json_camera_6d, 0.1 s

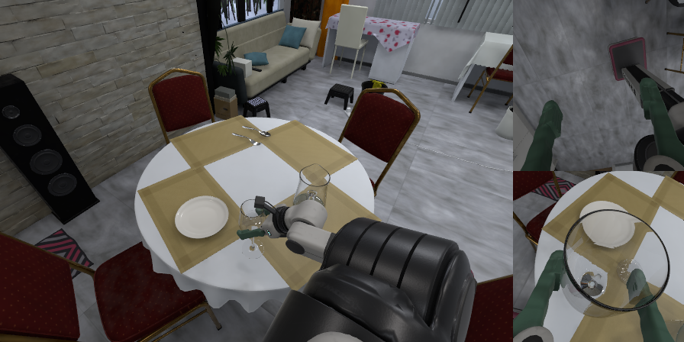R -13 150 746, -65 20 73, 54 -56 63, 81. L -346 269 -11, 0 74 67, 58 -55 60, 100. Camera 794, 0 -74 -67
{"right": {"position": [-0.013, 0.150, 0.746], "rotation": [-0.542, -0.801, -0.255, 0.536, -0.563, 0.629], "gripper": 0.081}, "left": {"position": [-0.346, 0.269, -0.011], "rotation": [-0.814, -0.390, 0.430, 0.581, -0.547, 0.603], "gripper": 0.100}}

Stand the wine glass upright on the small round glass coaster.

{"right": {"position": [-0.024, 0.120, 0.782], "rotation": [-0.482, -0.853, -0.200, 0.659, -0.504, 0.559], "gripper": 0.070}, "left": {"position": [-0.347, 0.269, -0.011], "rotation": [-0.814, -0.389, 0.431, 0.581, -0.546, 0.603], "gripper": 0.100}}
